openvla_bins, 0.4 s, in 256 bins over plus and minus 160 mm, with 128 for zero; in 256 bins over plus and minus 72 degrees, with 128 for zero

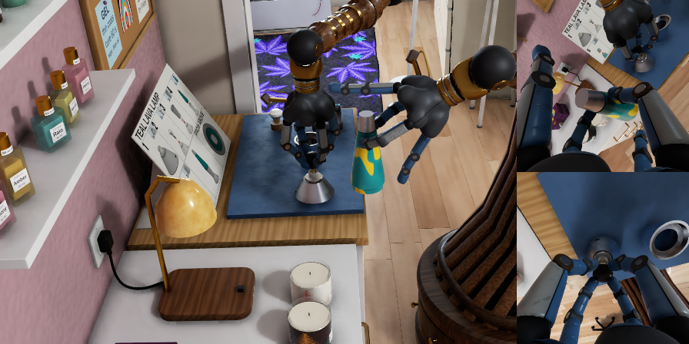R 132 -43 1691, 10 85 52, 92 -28 28, 33, tips 0 -26 178, 26 1 178, 0 26 178, -26 0 178. L 230 -79 1426, -72 40 57, 33 -53 79, 37, tips 0 26 178, 123 0 174, -1 -30 178, -123 0 174. Base. Camera 993, -10 -84 -53

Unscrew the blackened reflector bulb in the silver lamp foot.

128 129 128 126 106 115 24 128 128 128 128 128 128 128 128 128 128 128 128 128 128 128 128 128 128 29 128 128 128 128 128 128 128 128 128 128 128 128 128 128 128
